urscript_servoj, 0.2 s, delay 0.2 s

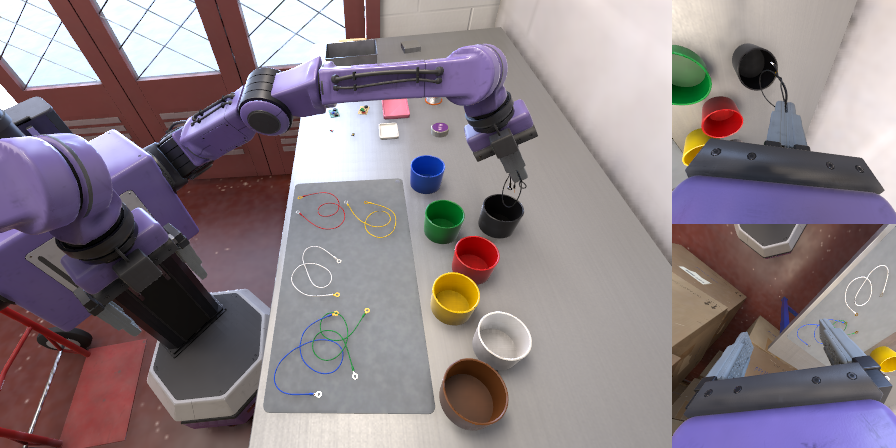R joints 145 9 69 78 106 116 -158, 424 18 223, 0 0 -100, 0 100 0, 94. L joints 128 17 -31 34 37 -72 -67, 685 565 173, 47 24 -85, 69 50 53, 2. Torso joints 597. Camera 770 28 611, -47 44 -77, 75 65 -10
servoj([2.5253, 0.1540, 1.2025, 1.3621, 1.8414, 2.0234, -2.7539]) # right
rq_move(0) # right
servoj([2.2389, 0.3008, -0.5417, 0.5916, 0.6445, -1.2647, -1.1715]) # left
rq_move(249) # left
set_torso([0.597])

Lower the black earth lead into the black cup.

servoj([2.5259, 0.1546, 1.2030, 1.3634, 1.8415, 2.0230, -2.7530]) # right
servoj([2.0955, 0.3522, -0.5414, 0.5261, 0.6854, -1.2504, -0.8257]) # left
rq_move(255) # left
